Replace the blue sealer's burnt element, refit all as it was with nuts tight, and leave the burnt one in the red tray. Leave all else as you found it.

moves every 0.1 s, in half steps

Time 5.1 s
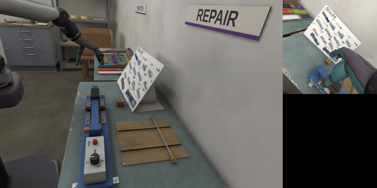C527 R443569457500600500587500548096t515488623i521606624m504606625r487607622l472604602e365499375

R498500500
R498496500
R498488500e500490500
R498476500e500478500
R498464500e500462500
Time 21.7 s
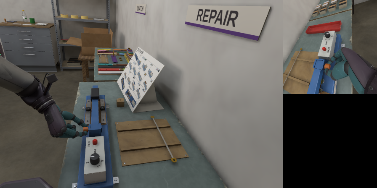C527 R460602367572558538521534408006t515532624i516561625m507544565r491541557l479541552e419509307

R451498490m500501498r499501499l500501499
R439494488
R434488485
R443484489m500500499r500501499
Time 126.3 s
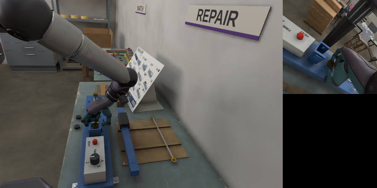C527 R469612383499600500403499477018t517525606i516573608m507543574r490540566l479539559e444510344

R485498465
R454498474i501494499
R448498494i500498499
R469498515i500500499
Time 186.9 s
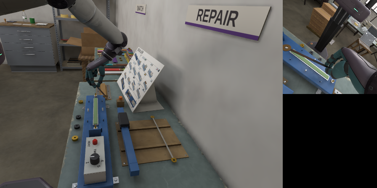C527 R458587428501600491407497463003t515536624i524553626m506555625r490541563l479540557e446494381

R563492374510496502500
R562494376508494501500
R562496376506486501500
R562496376502476502500
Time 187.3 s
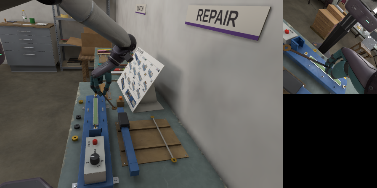C527 R469586408500600496409498458003t515536624i524553626m506555625r490541563l479540557e446492367

R560496376500468502500
R560496376500466502500
R558498378500464500500
R560498378500464500500
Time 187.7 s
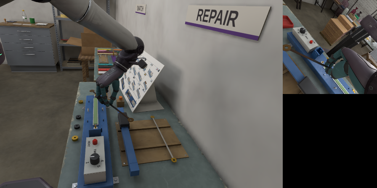C527 R480586388500600496419498441003t515536624i524553626m506555625r490541563l479540557e444491359

R560500378498464500500
R560500378498466502500t502504499m500498498r500500499l500500499
R559500376498466502500
R558498378500466502500
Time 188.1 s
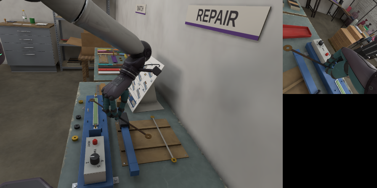C527 R490586367499600496432496426003t516535624i524553626m506554624r490541562l478540556e443491353

R559498376500464500500
R560498378500464500500
R560498378500464500500
R560500378500466502500
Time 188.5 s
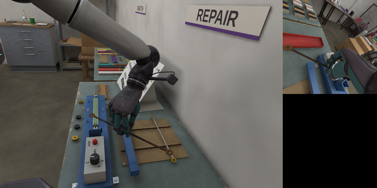C527 R500586349500600496447497415003t516535624i524553626m506554624r490541562l478540556e442492346

R558502378500466500500
R556506377498464500500
R554512379498460500500
R554520381498458500500m500499500
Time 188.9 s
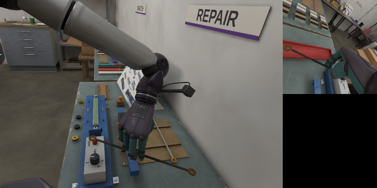C527 R511587326499600496469496405003t516535624i524553626m506554624r490541562l478540556e440495341

R552528381500456500500
R547538384500454500500
R543542394500452500500
R535548406500454500500
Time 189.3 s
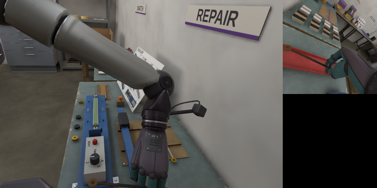C527 R519594307499600496494496400003t516535624i524553626m506555625r490541562l478540556e439502335

R528558428500466500500
R521568447
R513576472
R506576489
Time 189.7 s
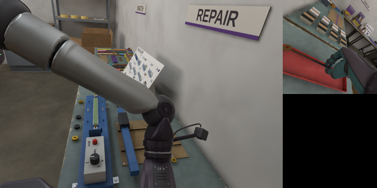C527 R523605298499600496506496400003t516535624i524553626m506555625r490541562l478540556e439513333

R500554500
hold
hold
hold
hold
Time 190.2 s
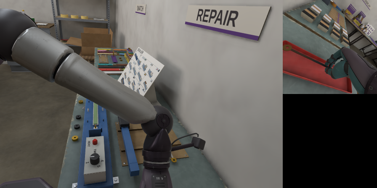C527 R523610298500600496506496400003t516535624i524553626m506555625r490541562l478540556e440519335

R498498502
R497498504
R497498506
hold
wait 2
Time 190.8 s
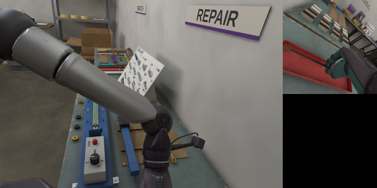C527 R523610298500600496506496400003t516535624i524553626m506555625r490541562l478540556e440519335

Rt500504499m500499500
hold
R496500501
R496518501500498498500
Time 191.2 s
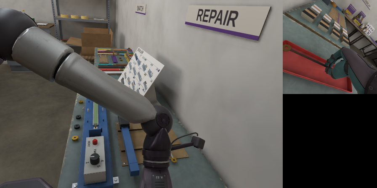C527 R523611298500600496506496400003t515536624i524553626m507555625r490541562l478540556e440519335

R496538501501496496500
R496554501
R496558499
R498554502500500498500
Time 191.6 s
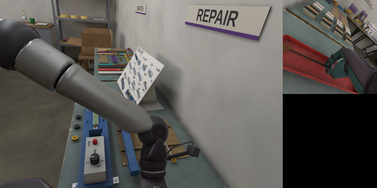C527 R523619298502600496507496400003t515536624i524553626m507555625r490541562l478540556e440524336

R498544502
R498528502
hold
hold
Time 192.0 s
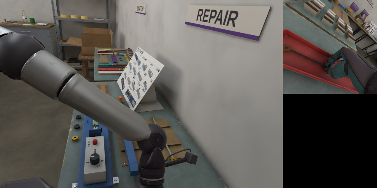C527 R523624298502600497507496400003t515536624i524553626m507555625r490541562l478540556e440531338

hold
Rt501503499i500499499
Rt500501500i500499500m500499500
Rt500499500i500501500m500501500
Rt500496500i500503500m500503500
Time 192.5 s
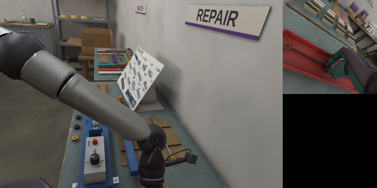C527 R523624298502600497507496400004t515535624i524554626m507555626r490541562l478540556e440531339

Rt500494500i500505500m500506500
Rt500492500i499511499m500507500r500500502l500500501
Rt500492500i499508499m500505500l500500502
Rr500500502
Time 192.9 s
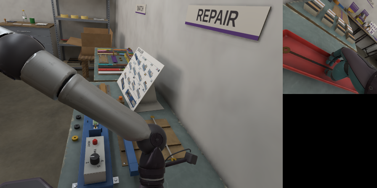C527 R523624298502600497507497400018t515529624i524562625m507562625r490541564l478540557e440531339

R498494502t500495500i500501500r500500502
R497474504t500499500i500501500l501499502
R497446506t500504500i500499500m500499500l501499500
R495410515t500506500r500500498l501500499
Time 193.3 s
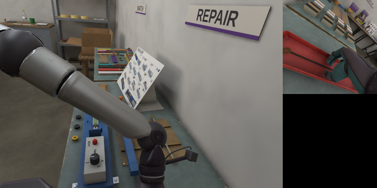C527 R523621299502600497507496400021t515527624i523564625m507563625r490541565l479539559e440527337

R491390529500498500500t500503500m499500500r500500501l500500501
R496392552500486500500t500501500m500499500r500499500l500500501
R500412575502472500500t500501500i500499500r500500499l500500499
R508446603502452502500t500501500i500501500r500500501l501500500
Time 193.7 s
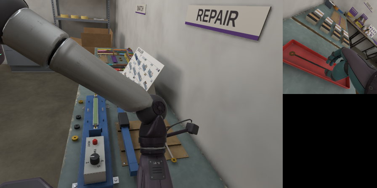C527 R523604306503600497513496401017t515530624i523562625m506562625r490540565l478539559e439508332

R515470620500438502500t500502500i500499500r500500499l501500499
R517486632500428500500t500500501i500501500m500502500r500500502l500500501
R520490637500426500500r500500501l500500501
R520492639502424500500
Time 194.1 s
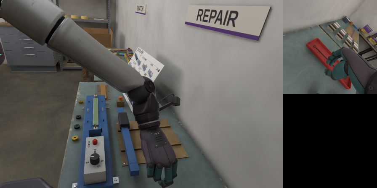C527 R526601326503600497549496413017t515531625i523563625m507563625r490540566l479539559e438497334

R520494639500424500500
R520496637500424498500
R520500637500424498500
R520504637500426498500
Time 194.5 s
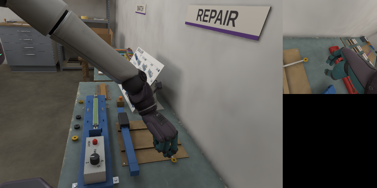C527 R529600350504600499582496443017t515531625i523563625m507563625r490540566l479539560e439494338

R520508637500426498500
R519510637500426498500
R520512637500424498500
R521512633498424498500
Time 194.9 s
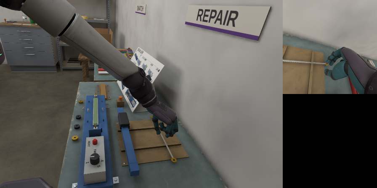C527 R533602370505600500597496477017t515531625i523563625m507563625r490540566l479539560e441496343

R520516627499428496500
R516526604499442496500
R510540575500460498500
R504556539500478498500
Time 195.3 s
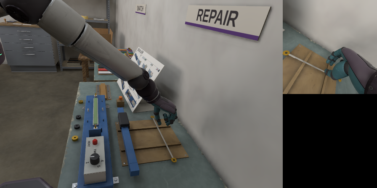C527 R536606391506600501598494518017t515531625i523563625m507563625r490540566l479539560e444503348

R501564516
R497550504
hold
R498506500
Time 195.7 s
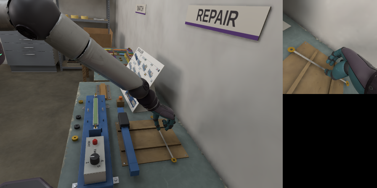C527 R537615394506600502597494523017t515531625i523563625m507563625r490540566l479539560e446511350

R498498500500500500500
hold
hold
hold
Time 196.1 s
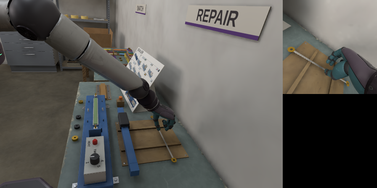C527 R537615394506600502597494523017t515531625i523563625m507563625r490540566l479539560e446511350

hold
hold
hold
R496498497
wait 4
R498510500
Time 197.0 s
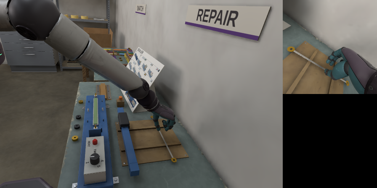C527 R537615393506600502597494523017t515531625i523563625m507563625r490540566l479539560e445511350

R498522500
R498532500
R500534498
R500534498
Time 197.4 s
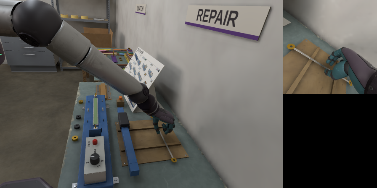C527 R537619393506600502597494522017t515531625i523563625m507563625r490540566l479539560e446514351

R500532498
R498522500
hold
hold
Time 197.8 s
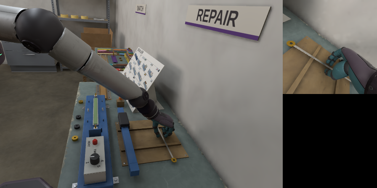C527 R537624393506600502597494523017t515531625i523563625m507563625r490540566l479539560e446518352

hold
Rt500506499i500496500m500495500
hold
Rt500506500m500495500
Rt500504500i500496500m500495500
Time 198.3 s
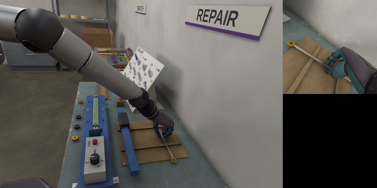C527 R537624393506600502597494523008t515536624i523560625m507558625r490540566l479539560e446518352

Rt500503500i500496500m500495500
Rt500504500i500496500m500495500
Rt500499500i500496500m500500499
hold
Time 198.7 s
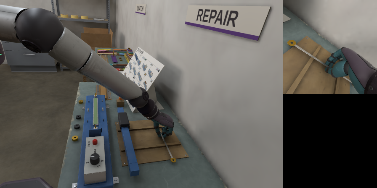C527 R537624393506600502597494523004t515537625i524556625m507555626r490540566l479539560e446518352

Rt500505498i500499499m499497498r500500499l500500499
Ri500500499r500500498l500500498
Ri500501500r500500497
Rm500497500l501500498
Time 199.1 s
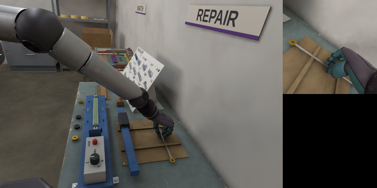C527 R537624393506600502597494523003t515537624i524556625m506555625r490540564l478539558e446518352

Ri499499500r500501498
R498494500t500504499i499498499
R498488500
R498476500
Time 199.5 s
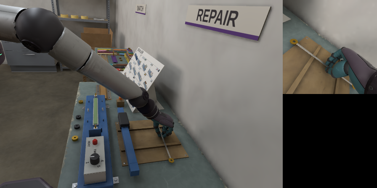C527 R537623393506600502597494523003t515537624i523556625m506555626r490541563l479539557e446518352

R498466500
R498460500
R498462502
R496472501
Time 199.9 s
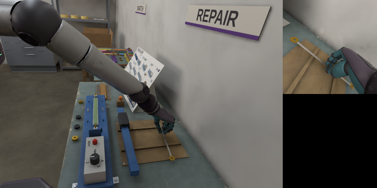C527 R537618393506600502597494523003t515537624i523556625m506555626r490541563l479539557e446513351

hold
R496494499
hold
hold
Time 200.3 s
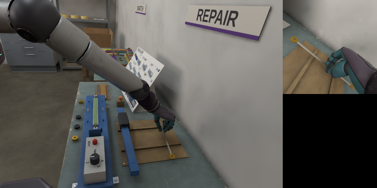C527 R537616393506600502597494523003t515537624i523556625m506555626r490541563l479539557e446512350

R498462500
R498426500498498500500
R496396499
R488394502496498499500
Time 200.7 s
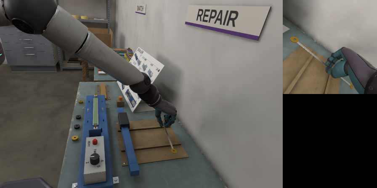C527 R537607393506600501597494523003t515537624i523556625m506555626r490541563l479539557e445505348

R477408506496498499500
R462422512
R443444517498498500500e481426495
R425460522498498500500e479430495
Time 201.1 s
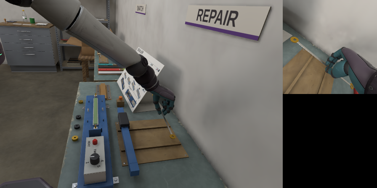C527 R533594394507600499597494524003t515537624i523556625m506555626r490541563l479539557e442492346

R408478528498496500500e479442491
R398490530496496499500e479456482
R392496531
R389498533496498499500
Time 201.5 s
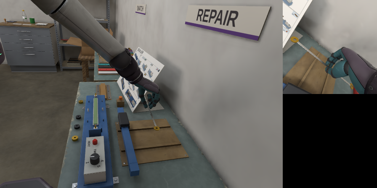C527 R516590399507600498596494526003t515537624i523556625m506555626r490541563l479539557e438483344

R392496531
R391496535498498500500e486492475
R391496533498498500500e489496480
R391496533498498500500e491496482
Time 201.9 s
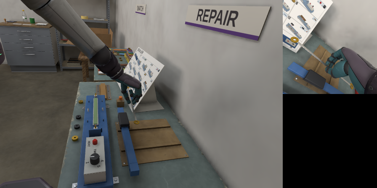C527 R499590405508600496596493527003t515537624i523556625m506555626r490541563l479539557e435481339

R392498531496498499500e495496493
R392498531e498498498
R396500532496496499500e503502505
R398504532
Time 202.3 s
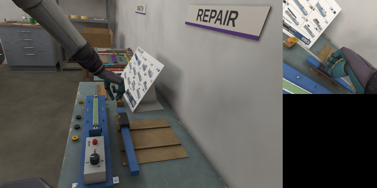C527 R481590410509599494596493528003t515537624i523556625m506555626r490541563l479539557e435481338

R402516531498496500500
R406530529498498500500
R419546527496498499500e530554525
R431560523
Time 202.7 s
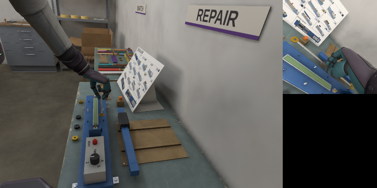C527 R465594415509599493595493530003t515537624i523556625m506555626r490541563l479539557e438485341

R453564517
R470558509
R485540504
hold
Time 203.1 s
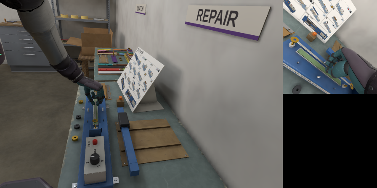C527 R459604417509599492595493530003t515537624i523556625m506555626r490541563l479539557e442496345

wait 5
R500498498
hold
hold
hold
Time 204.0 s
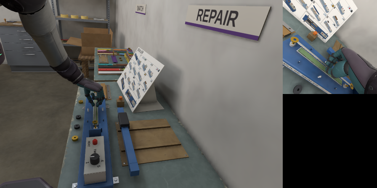C527 R459605417509599492595493530003t515537624i523556625m506555626r490541563l479539557e442496345

R498502498498498498500
R498504498
R498506498
R500504498
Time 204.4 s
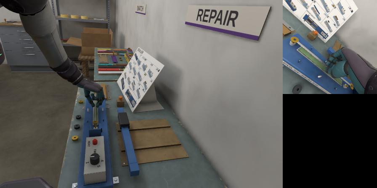C527 R459605417510599492595493531003t515537624i523556625m506555626r490541563l479539557e443497346

R500504498
R500502500
R500502502
hold
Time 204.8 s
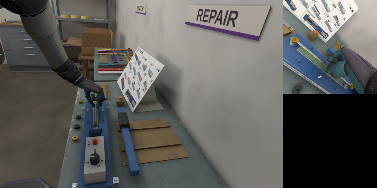C527 R459606417510599492595493531003t515537624i523556625m506555626r490541563l479539557e443497346

R496500501
R494500499
hold
R496502497
